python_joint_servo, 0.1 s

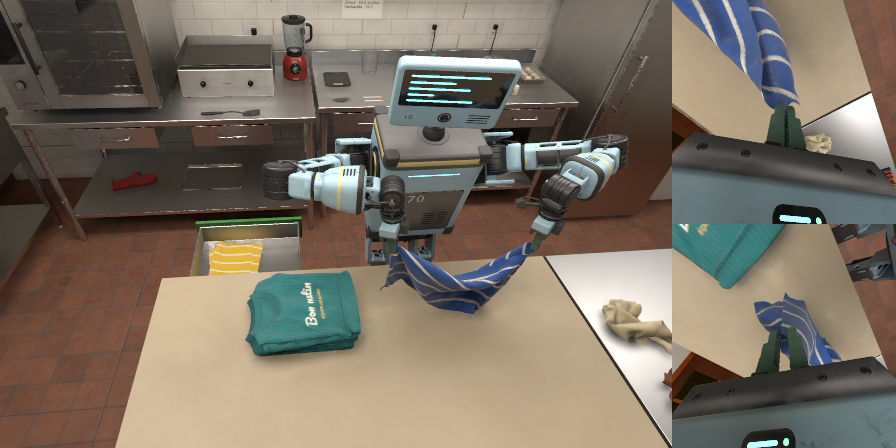R joints 131 51 -97 129 113 -83 15, 334 -169 1143, 1 14 -99, -88 46 6, 13. L joints 143 57 -113 123 -68 88 -78, 367 265 1145, 1 1 -100, -66 75 0, 2. Torso joints 490. Base. Camera 1169 -465 2004, -74 11 -67, 12 99 3
right.servo_j([2.289, 0.884, -1.692, 2.248, 1.979, -1.444, 0.261])
right.gripper.move(0.013)
left.servo_j([2.503, 1.003, -1.978, 2.149, -1.191, 1.542, -1.356])
left.gripper.move(0.002)
torso.move(0.490)
base.move(0.000, 0.000, 0.000)

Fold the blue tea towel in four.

right.servo_j([2.332, 0.884, -1.640, 2.210, 2.047, -1.519, 0.186])
right.gripper.move(0.006)
left.servo_j([2.559, 1.033, -1.938, 2.135, -1.130, 1.621, -1.465])
left.gripper.move(0.000)
